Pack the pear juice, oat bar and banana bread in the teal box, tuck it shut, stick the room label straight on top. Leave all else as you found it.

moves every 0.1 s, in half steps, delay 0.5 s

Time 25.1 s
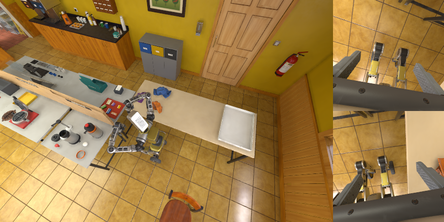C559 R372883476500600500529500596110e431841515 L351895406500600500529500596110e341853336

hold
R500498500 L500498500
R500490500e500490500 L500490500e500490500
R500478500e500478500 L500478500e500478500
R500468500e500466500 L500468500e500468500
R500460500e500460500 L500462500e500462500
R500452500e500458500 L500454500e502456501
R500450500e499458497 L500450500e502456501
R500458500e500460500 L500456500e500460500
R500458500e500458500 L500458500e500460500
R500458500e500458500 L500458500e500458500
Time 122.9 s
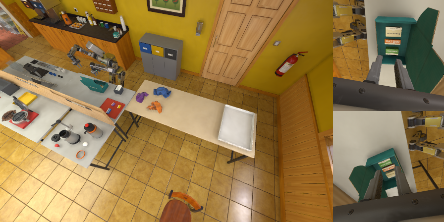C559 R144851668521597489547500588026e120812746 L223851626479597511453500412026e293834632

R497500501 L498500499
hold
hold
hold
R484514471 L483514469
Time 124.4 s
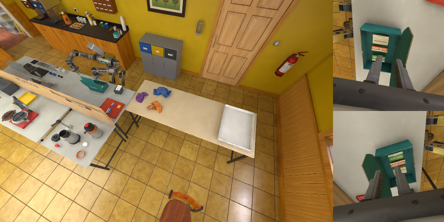C559 R142861640523597491538500593026e123817718 L225861606478597510463501407026e294836638

hold
R498502499 B500500501
B498500509
B496500520
B496500524
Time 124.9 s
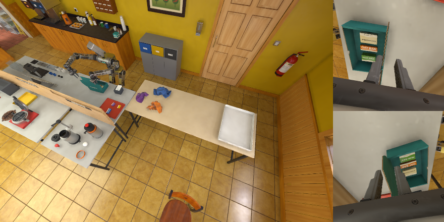C559 R136866630522597491538499592026e127822706 L219866595478597510461500408026e280838635

B497500515
hold
R497500501
hold
hold
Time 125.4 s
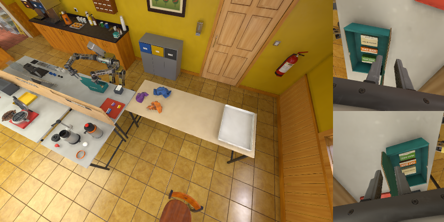C559 R140866627523597492535500594026e128822704 L225866595478597508465500406026e284838638

hold
hold
R503516484500496500500 L497518497500496500500
R505532469500494500500 L495536496500494500500
R507538473500496500500 L495542496500496500500
R507534488498498499500 L494534499
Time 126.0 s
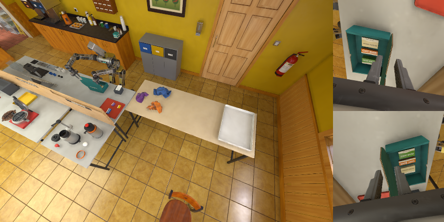C559 R142866626523597492533500594026e129822702 L227866596477597508467500406026e287838640

R507532499 L491528505
R507532499 L492526503
R505520498 L496518500
L500506500
hold
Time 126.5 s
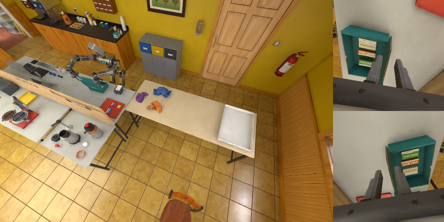C559 R143872621523597493530500595026e131825697 L226873595477597507469500405026e288841639

R499500502500500500474 L500500500500500500474
R500500500
L500500500
hold
hold
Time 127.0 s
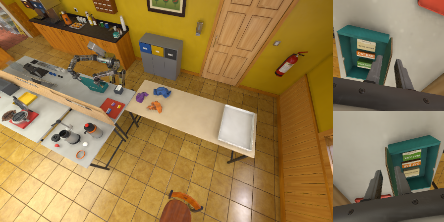C559 R145878621523597492530500595026e130827697 L225878596477597507469500405026e289843638

hold
R502500505500516500500 L501500507500484500500
R506500511500532500500 L503500512500468500500
R507500514500538500500e479492528 L502500516500462500500
R507500514500538500500 L500500515500462500500
R508500512500538500500 L500500515500462500500
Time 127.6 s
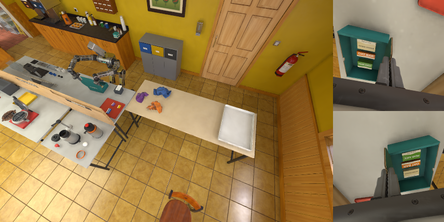C559 R145878621523597493530500595002e129827697 L225878596477597507469500405002e289843638

R510500511500538500500 L500500515500462500500
R510500511502538501500e493492517 L498500514502462501500
R510500511503538499500e492496514 L496500514502462501500
R511500509503538499500 L495500515500460500500
R513500510502538501500 L495500515500460500500
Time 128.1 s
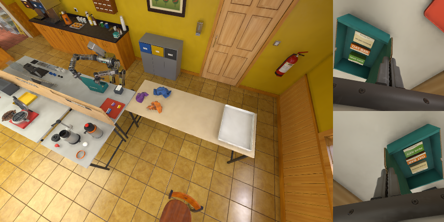C559 R146878624520597486556500583002e126825703 L225878599476597500498500400002e295843639

R514500508502540501500e500494509 L494500515500462500500
R514500508502538501500e500498504 L493500512502462501500
R513500506502538501500 L491500511500462500500
R515500505500538500500 L491500511500462500500
R515500505500538500500 L491500511500462500500
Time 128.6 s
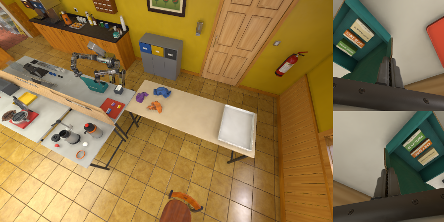C559 R149878627514597480582500558002e124822708 L225878603477597491534500406002e299842641

R516500503501538498500e509494495 L491500511500462500500
R514498502503538499500e508496492 L489500510500462500500e486482503
R514498502502538501500 L487500510500462500500
R515498500500538500500 L487500510500462500500
R515500500500538500500 L489500510500462500500
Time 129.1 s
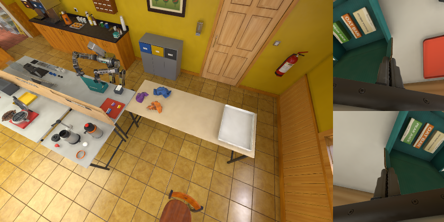C559 R153878629506597476597500525002e125819710 L223878607482597484565500424002e299839641

R517504507493536501500e508492501 L491504516494466504500
R519506517486532503500e498492514 L495506522486468507500
R520512524479528504500e491488525 L498512530479472508500
R518516529472522505500e484494528 L501516533474478510500
R514520532468514508500e477504527 L506520535468486512500
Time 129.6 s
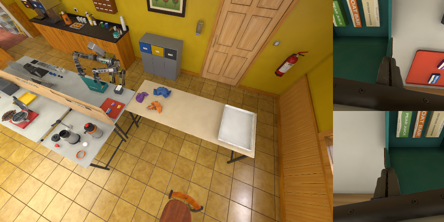C559 R157878629497597476599500489002e128816708 L219878609488597479587500452002e295836642

R512524533468506508500e477510523 L509524534468494512500
R510526533470502509500e475518517 L511526531469498511500
R508528532471498511500e477524508 L511526529468502508500
R505528528473494512500e480522502 L512526527469504506500
R505524524476494509500e483524495 L510524522474506504500
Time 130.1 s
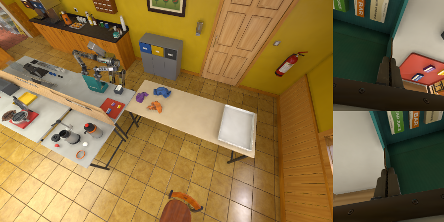C559 R162880635486590459594499465002e128813713 L219881617488590458597501475002e297833643

R503516514487498505500e489518495 L506514511486504503500
hold
hold
hold
R500502500500500500518
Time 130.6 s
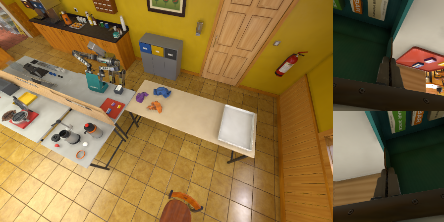C559 R164887643478572434595499468002e122818716 L222888625480572434596501472002e301834644

L500500500
hold
R499498497
R499496502501500498510
R505480519
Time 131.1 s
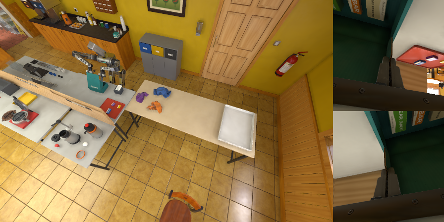C559 R164889644478569432595499468002e120820716 L222889626478570432596501471002e302835643

R506466537502502494500
R494472534505504483500
R480490522508506471500
R474500515511508465500
R473502512511508465500e465538557
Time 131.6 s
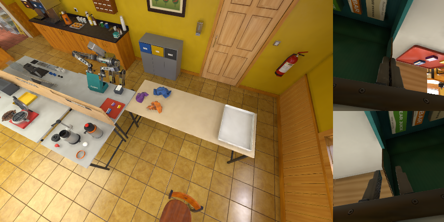C559 R164888645478570432595499468030e120820716 L222889626479570432596501471002e302835643

R476500509511508465500
R482498507511508465500
R487494505511508465500
R491492505511508465500
R495490502511508465500
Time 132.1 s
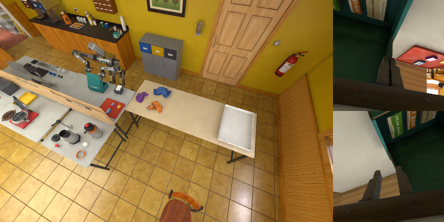C559 R161884652491578438591480463030e112825730 L222889626479570432596501471002e302835643

R497488501510510467500
R500486500510508467500
R503484499511508465500
R503482497511508465500
R506482496511508465500
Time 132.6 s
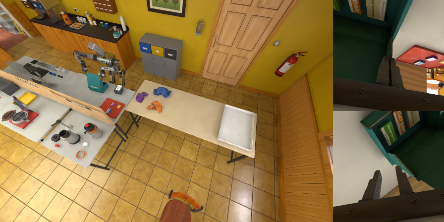C559 R157882654514583445577456453030e106834741 L222889626479570432596501471002e302835643

R506482496511508465500
R506480496511508465500
R505480498511508465500
R503480497510508467500
R504480495510508467500
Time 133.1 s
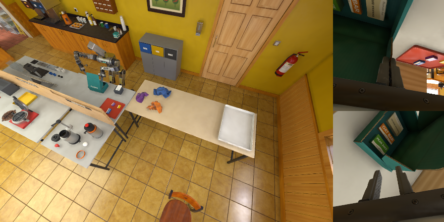C559 R157878654536580451555440442030e104839744 L222889626479570432596501471002e302835643

R506478496511508465500e499504502
R504480495511508465500
R504478495511508465500
R504480495511508465500
R502478494510508467500
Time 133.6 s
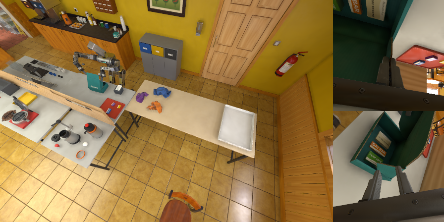C559 R159872653557569455530432433030e103843745 L222889626479570432596501471002e302835643

R504478495510508467500
R505478493511508465500
R508478492511508465500
R514482489510508467500
R527494483506506476500
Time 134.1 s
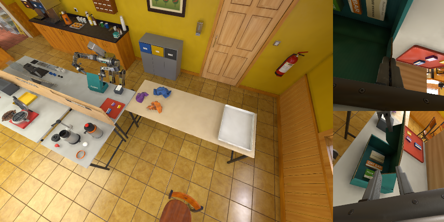C559 R160867652574552457502434425030e103845745 L222889626479570432596501471002e302835643

R541506476504504486500
R546512474
R543514475501500498500
R528510486
hold
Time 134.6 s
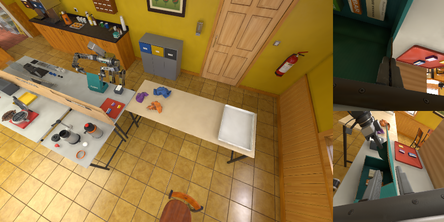C559 R163861649583532455477445420030e102848745 L222889626479570432596501471002e302835643

R500500500
R500500500500500500470
R500500500
hold
hold
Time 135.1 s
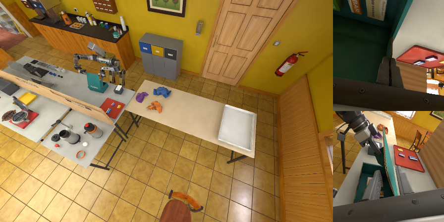C559 R172864644584529454474447419030e103847737 L222889626479570432596501471002e301835643

hold
hold
L500500500500500500518
hold
hold
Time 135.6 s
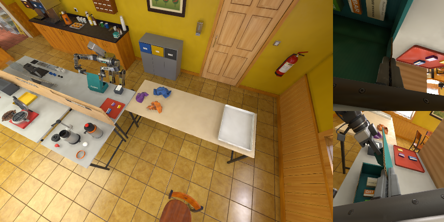C559 R172864644584529454474447419002e103847737 L222889626479570432596501471002e302835643

hold
L505488509
L512470527500502500500
L527462529503510497520
L544468510508520491500
L555476493512528488500
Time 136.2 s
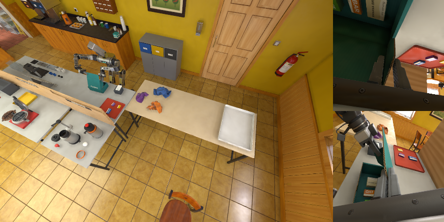C559 R172864644584529454474447419002e103847737 L222889626479570432596501471020e302835643

L558480488515532487500e597520549
Re502492501 L547482488515532487540e573516543
L527484492513532486540
L510484498513532486539
L496484500515532487500
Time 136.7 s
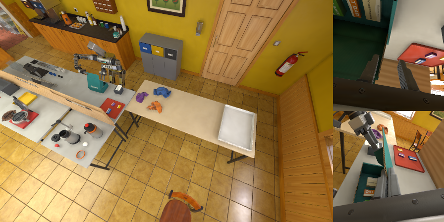C559 R172864644584529454474447419002e103847737 L229881630475573437592498461040e311833648

L483482504515532487500
L477484508512532488500
R500504504492500503500 L474484509512532488500
R503510514477500508500 L473484508515532487500
R506516520467500510500 L473482508515532487500
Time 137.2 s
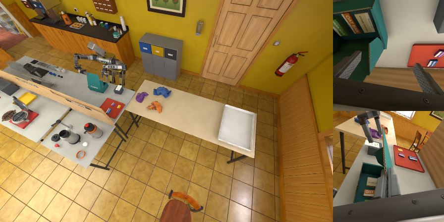C559 R172864644584529454474447419002e103846737 L238876628468584456576495435108e327837656

R506520522465500511500 L474484509514532489500
R506520520464500513500 L473486508512530488500
R505520519462500512500 L471488507512530488500e451482483
R505522519462500512500 L468490508513532486500
R504522517462500512500 L468492508515532487500
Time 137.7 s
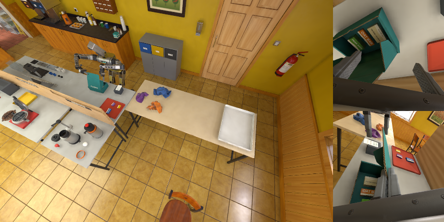C559 R173865646583526451476438426002e103848739 L231872630469592478552497415108e320834652

R504522515462500512500 L465498511514530489500
R506524516462498512500 L460500511514530489500
R504522515462500512500 L456508511512532488500
R503524514462500512500 L451516513512532488500
R503524512462500512500 L445522517515530487500
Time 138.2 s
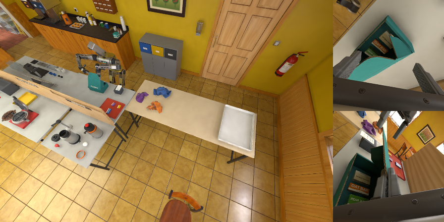C559 R175871651581518444484415450002e101855748 L224868632477597498525504403108e307830647

R504524511462500512500 L440526518515530487500
R502524510459500513500 L438530517512530488500
R502524510459500513500 L438534517512532488500
R501524507462500512500 L449538517511526490500
R501524507462500512500 L468546519507516494500
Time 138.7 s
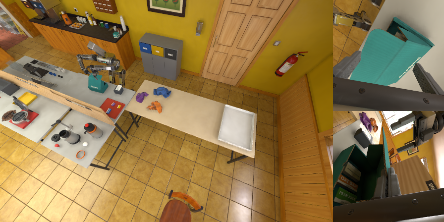C559 R176877655579506440494402482002e102861753 L212870636491598516496515401108e288830643

R502524505461500514500 L487550516503508499500
R502524505461500514500 L498550514
R501522503462500512500 L504538511500500500500
R499516497465500511500 L504518506
R498512495467500510500e501514478
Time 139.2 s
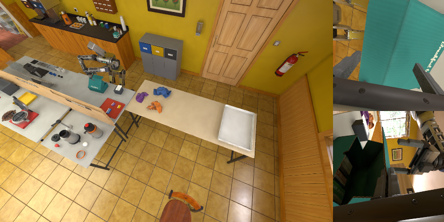C559 R177884658579494439505401515002e102866753 L196879640508596527473528408108e263836643

R499508493467500510500 Le501492503
R499508493467500510500
R497508492467502510500
R498508490467502510500
R498508490467502510500
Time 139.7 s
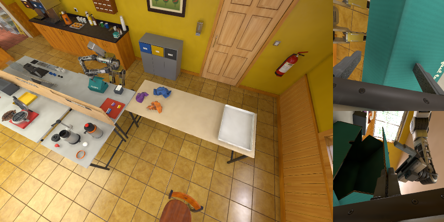C559 R177890658581483443515413546002e102872750 L196889643509596528471529409108e262841641

R499500497482500505534
R503486508511500496500
R495480515528502490500
R478484521530502491500
R453492519525500498500
